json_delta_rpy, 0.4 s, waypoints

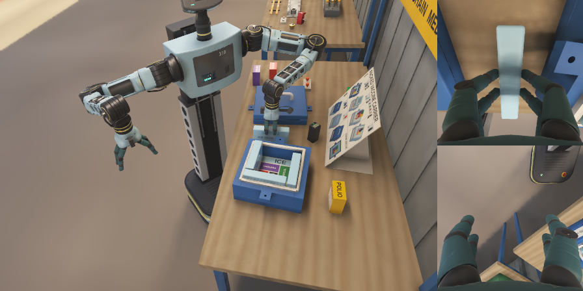R 306 -467 262, 0 0 -100, 0 100 0, 112, tips 19 -66 131, 19 66 131, -19 66 131, -19 -66 131. L 340 134 91, 0 0 -100, 73 -69 0, 31, tips 19 23 132, 19 -24 132, -19 -24 131, -19 24 132. Base. Camera 1110 -527 991, -64 32 -70, 52 85 -10

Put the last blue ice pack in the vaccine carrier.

{"right": {"position": {"x": -0.1, "y": 0.2, "z": 0.2}}, "left": {"position": {"x": 0.2, "y": 0.5, "z": 10.2}, "grip": 0.12, "thumb": {"thumb_x": 0.0, "thumb_y": -16.7, "thumb_z": -5.6}, "index": {"index_x": 0.0, "index_y": 25.4, "index_z": -10.1}, "middle": {"middle_x": 0.0, "middle_y": 23.9, "middle_z": -8.9}, "ring": {"ring_x": 0.0, "ring_y": -25.1, "ring_z": -10.0}}, "base": {"forward": 0.2, "left": -0.1, "turn_left": 0.0}}
